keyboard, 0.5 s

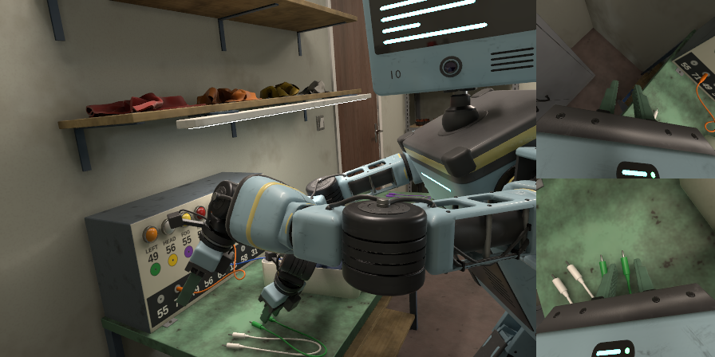R -52 541 892, -40 83 38, 69 1 72, 30. L -195 349 676, -57 82 3, 6 0 100, 27. Base. Camera 560, -2 20 98, 99 10 0

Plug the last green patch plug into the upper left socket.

R> f2 x30
